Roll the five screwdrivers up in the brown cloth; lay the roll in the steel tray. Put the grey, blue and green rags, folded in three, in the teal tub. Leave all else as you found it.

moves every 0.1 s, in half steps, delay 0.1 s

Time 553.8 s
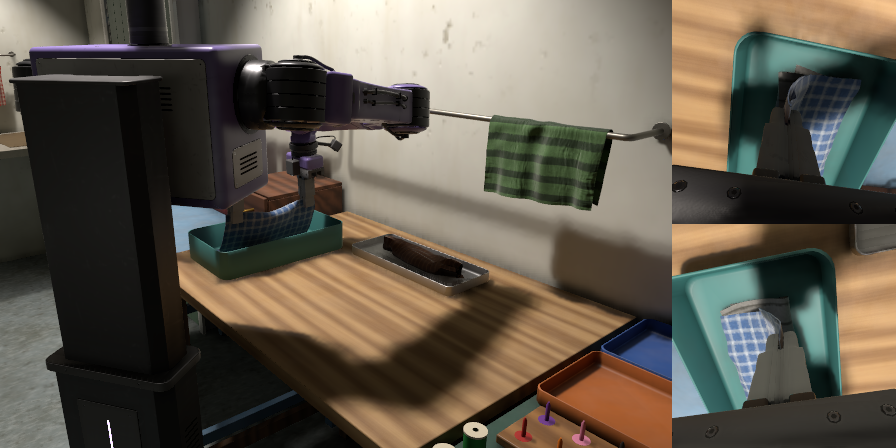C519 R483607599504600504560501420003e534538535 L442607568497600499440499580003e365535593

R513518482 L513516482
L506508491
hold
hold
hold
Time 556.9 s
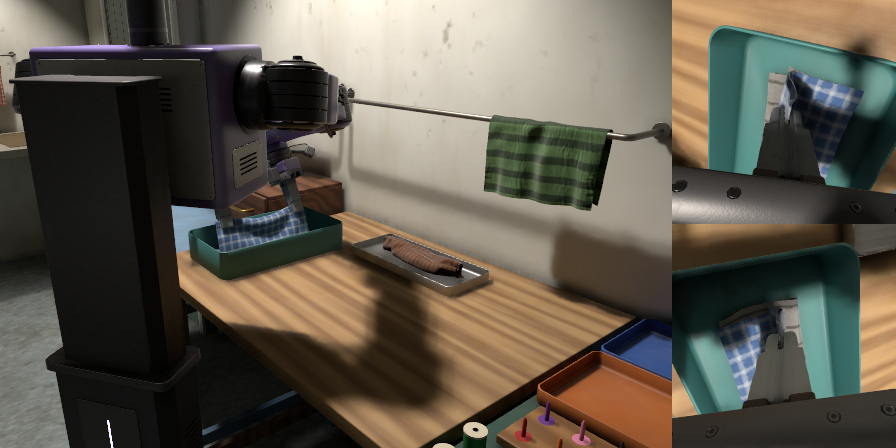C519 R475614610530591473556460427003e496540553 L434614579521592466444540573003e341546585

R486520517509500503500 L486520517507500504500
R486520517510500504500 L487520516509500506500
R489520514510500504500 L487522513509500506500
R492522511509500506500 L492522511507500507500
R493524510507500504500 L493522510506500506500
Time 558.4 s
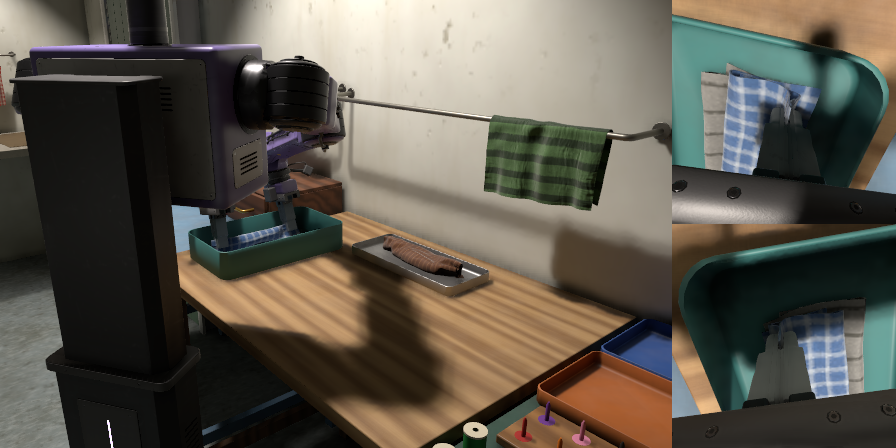C519 R470628617521597488559477423003e493547552 L429628585511597480441523578003e344550585

hold
R500500500500500500521 L500500500500500500521
hold
hold
hold
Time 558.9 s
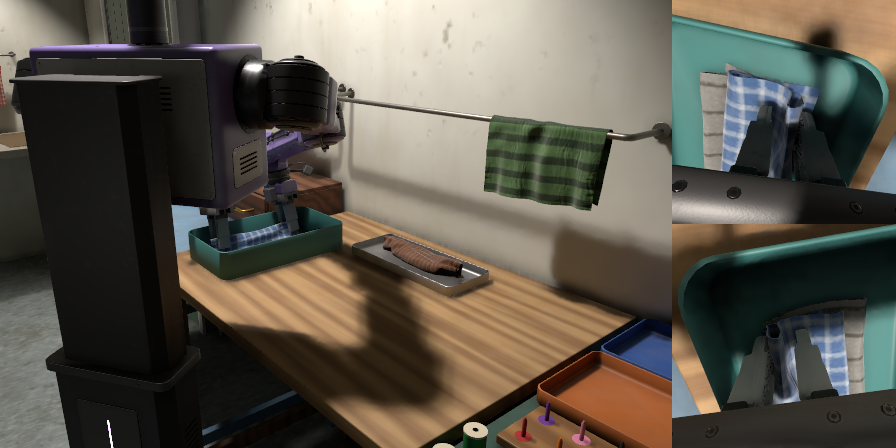C519 R470628617521597488559478423024e493547552 L429628585511597480441522578024e344550585

hold
R494498506506500506500 L496498507506500503500
R490496513511500508500e524502496 L492494514511500508500
R490490516514500511500 L490490516514500511500
R490486513514500511500 L490486513514500511500
R493476510513500510500 L492478509513500510500
R493468507511500508503 L494470506511500508503
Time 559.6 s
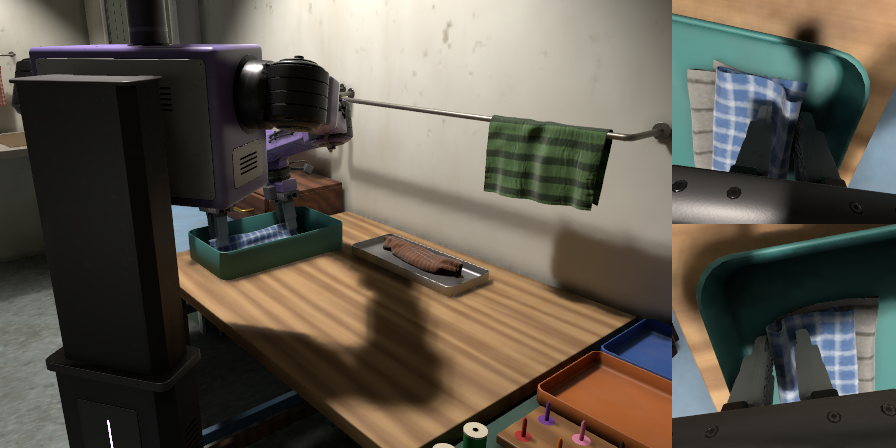C519 R468627619515599495560487421024e498546551 L428627588505599487440513579024e345548586

R497458503510500507500 L499462504510500507500
R503452497507500507504 L503454497507500507504
R511442491506500506500 L508444491506500506500e510474510
R515434487506500506504 L515436487506500506503e514472511
R520430483504500504500e558468484 L520430483506500506500e517470511
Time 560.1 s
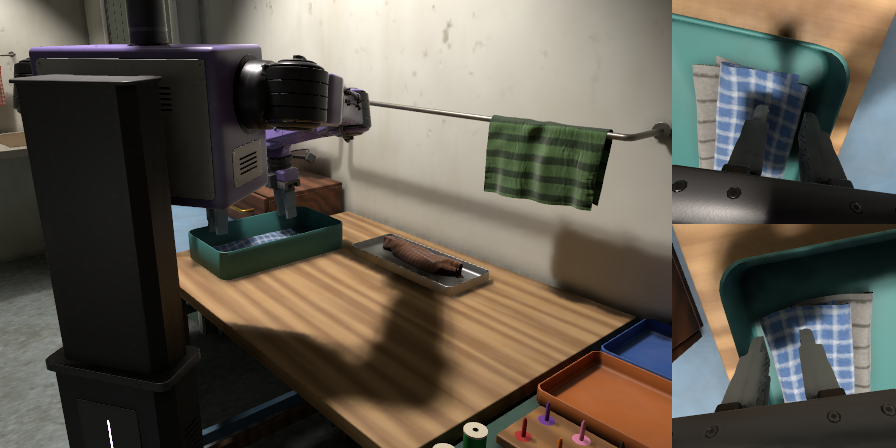C519 R468616619509600503561497421034e510539550 L428616588500600495439504579034e347541589

R522428480504500504503e555470481 L524428481504500504504
R527430479503502503500 L525428480503502503500
R530430479501504501504 L528430480501502501503
R532434476 L530432479500504500500
R537432474497504500503 L532432479500504500503e533466510
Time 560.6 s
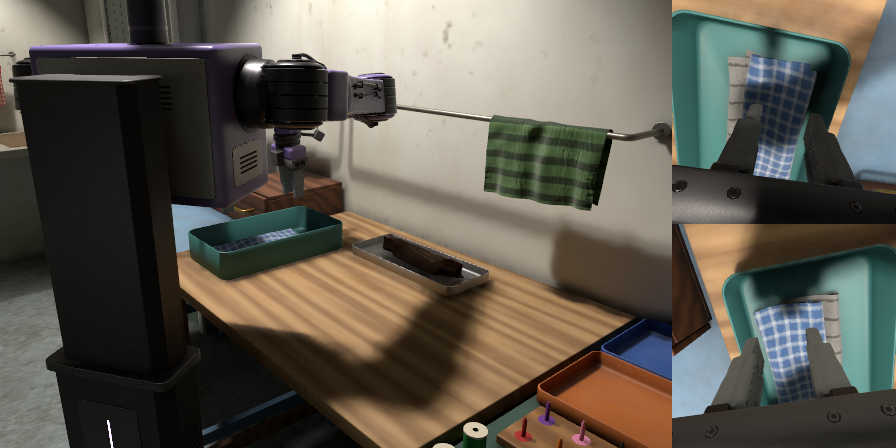C519 R473602615507600506560501420041e520533546 L432602584497600498440500580041e351534591

R541434473 L535432479500504500500
R541436473499504499500 L537434477
R528456480 L527454484500502500500
R514478489
hold
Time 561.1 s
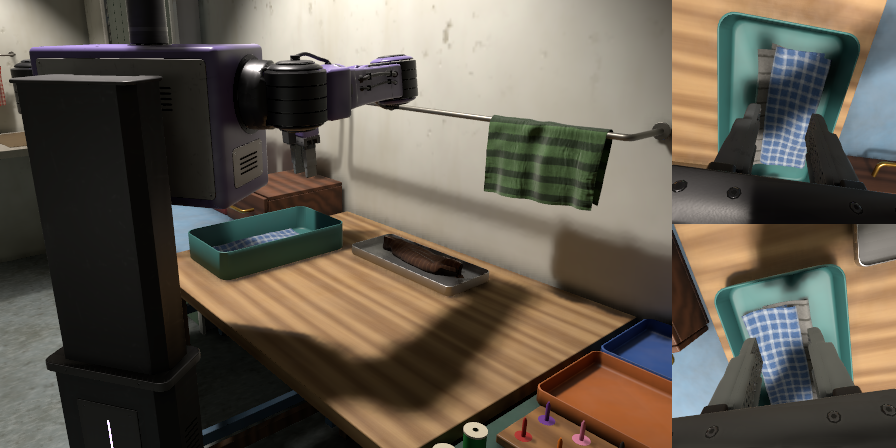C519 R482587609507600506558500418044e529524541 L440587579497600498442500581044e359525593

hold
R499502501 L499500501
Re501508499
hold
R510482496504504504507 L509480503504506501507
